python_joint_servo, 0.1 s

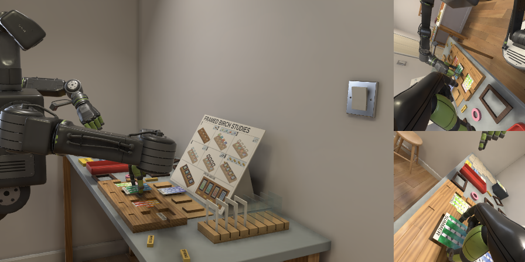R joints 80 24 -91 103 86 -47 -17, 406 69 39, 7 6 -100, -2 100 6, 40, tips 15 8 124, 15 84 125, 6 43 68, -10 41 61, -21 40 55. L joints 56 109 -52 126 136 -58 -93, 318 334 171, 44 -3 -90, 8 100 1, 64, tips 15 7 124, 15 -100 125, 6 -44 75, -10 -40 66, -22 -39 59. Torso joints 343. Base. Camera 19 -1223 461, 42 89 -16, 91 -42 3
right.servo_j([1.388, 0.425, -1.585, 1.792, 1.509, -0.817, -0.290])
right.gripper.move(0.040)
right.move_thumb(0.015, 0.008, 0.124)
right.move_index(0.015, 0.084, 0.125)
right.move_middle(0.006, 0.043, 0.068)
right.move_ring(-0.010, 0.041, 0.061)
right.move_little(-0.021, 0.040, 0.055)
left.servo_j([0.975, 1.907, -0.909, 2.203, 2.368, -1.018, -1.630])
left.gripper.move(0.064)
left.move_thumb(0.015, 0.007, 0.124)
left.move_index(0.015, -0.100, 0.125)
left.move_middle(0.006, -0.044, 0.075)
left.move_ring(-0.010, -0.040, 0.066)
left.move_little(-0.022, -0.039, 0.059)
torso.move(0.343)
base.move(0.000, 0.000, 0.000)

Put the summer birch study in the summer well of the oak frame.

right.servo_j([1.380, 0.435, -1.589, 1.803, 1.500, -0.811, -0.288])
right.gripper.move(0.026)
right.move_thumb(0.015, 0.012, 0.124)
right.move_index(0.015, 0.080, 0.125)
right.move_ring(-0.010, 0.041, 0.060)
left.gripper.move(0.063)
left.move_ring(-0.010, -0.040, 0.067)
left.move_little(-0.021, -0.039, 0.059)
